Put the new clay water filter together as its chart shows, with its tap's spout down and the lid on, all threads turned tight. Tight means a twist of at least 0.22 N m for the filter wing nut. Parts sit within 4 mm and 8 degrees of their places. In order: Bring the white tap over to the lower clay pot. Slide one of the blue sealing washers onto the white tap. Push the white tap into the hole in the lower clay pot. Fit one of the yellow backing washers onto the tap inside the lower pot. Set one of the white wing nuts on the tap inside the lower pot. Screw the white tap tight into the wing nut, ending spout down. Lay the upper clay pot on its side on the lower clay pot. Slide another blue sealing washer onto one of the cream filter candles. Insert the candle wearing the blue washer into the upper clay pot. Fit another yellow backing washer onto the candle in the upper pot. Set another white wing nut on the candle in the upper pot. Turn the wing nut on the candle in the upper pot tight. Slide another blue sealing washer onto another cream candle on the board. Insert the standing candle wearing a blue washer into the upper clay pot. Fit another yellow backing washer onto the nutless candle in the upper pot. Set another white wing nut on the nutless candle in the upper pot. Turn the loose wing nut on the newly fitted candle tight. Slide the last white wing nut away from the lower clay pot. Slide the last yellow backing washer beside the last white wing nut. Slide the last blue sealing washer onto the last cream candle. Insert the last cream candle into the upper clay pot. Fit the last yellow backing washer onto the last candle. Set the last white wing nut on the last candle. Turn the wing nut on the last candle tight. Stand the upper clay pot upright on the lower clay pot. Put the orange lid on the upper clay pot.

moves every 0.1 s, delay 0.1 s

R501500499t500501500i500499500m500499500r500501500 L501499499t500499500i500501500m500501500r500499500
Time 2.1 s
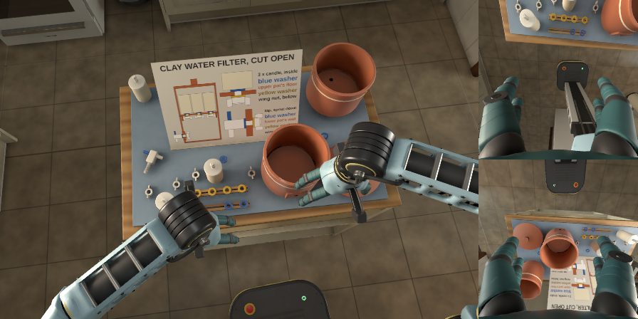C571 R549681295500600500401500483112t519434631i519566631m481566631r481434631e617623259 L482691272500600500598500517112t519566631i519434631m481434631r481566631e426650221

Rt500512500i500488500m500488500r500512500 L498499503501497500500t500488500i500512500m500512500r500488500
L492499510503491499500t500488500r500488500
Rt500511499i500489499m500489499r500511499 L483500524506481497500t500489500i500511500m500511500r500489500
Rt500511499i500490499m500490499r500510499 L472500539510470494500t500489500i500511500m500511500r500489500
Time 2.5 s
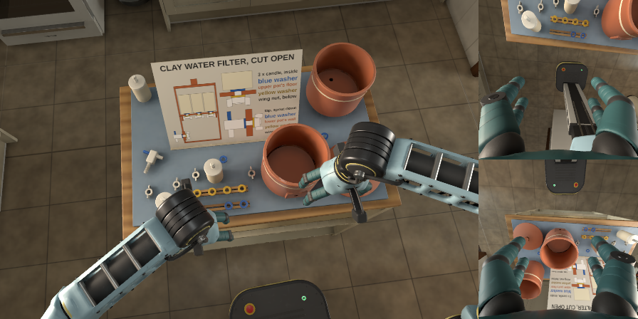C571 R549682295500600500401500483094t519445631i519555632m481555632r481445632e617623259 L480691274501600501597499522095t519555631i519444631m481444631r481556631e426650221

Rt500512500i500489500m500489500r500511500 L463500552512461491500t500489500i500511500m500511500r500489500
Rt500513500i500488500m500488500r500512500 L456500560514455489500t500489500i500511500m500511500r500489500
Rt500513500i500488500m500488500r500512500 L454502562514452487500t500489500i500511500m500511500r500489500e497508499
Rt500512500i500488500m500488500r500512500 L454505562514452485500t500489500i500511500m500511500r500489500e498507501
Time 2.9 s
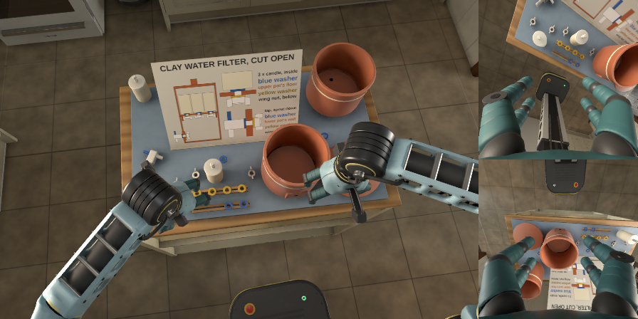C571 R549682295500600500401500483067t519460631i519543631m481543631r481457631e617623259 L469691290507599515579485559069t519542631i519456632m481456632r481544631e425654220

Rt500505500i500488500m500488500r500512500 L457516558513452483500t500489500i500511500m500511500r500489500
Rt500505500i500494500m500494500r500506500 L462530552512452481500t500490500i500511500m500511500r500488500
Rt500504500i500495500m500495500r500505500 L466546545512453478500t500495500i500505500m500505500r500495500
Ri500495499m500495499r500505499 L470558539511454476500t500496499i500506499m500506499r500494499
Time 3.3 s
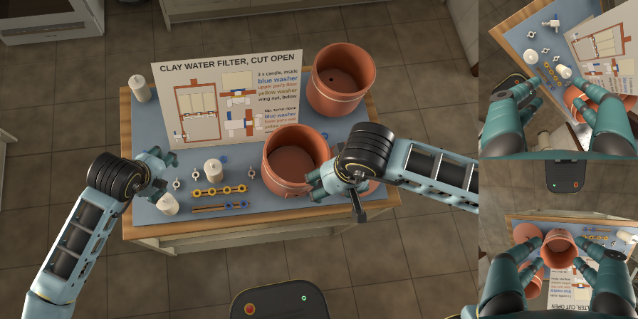C571 R549682295500600500401500483046t519469631i519532631m481532631r481468631e617623259 L456697309514594532534465587043t519528632i519469632m481469632r481531632e424657220

Rt500510498i500483496m500483496r500517496 L473565536510455474500t500496499i500505499m500505499r500495499
Rt500504499i500494499m500494499r500506499 L474569534509456472500t500492498i500512497m500512497r500488497
Rt500498501i500502501m500502501r500498501 L475570534509457469500t500498499i500504499m500504499r500496499e498524507
Rt500495501i500507502m500507502r500493502 L474570534509459467500t500503501i500499501m500499501r500501501
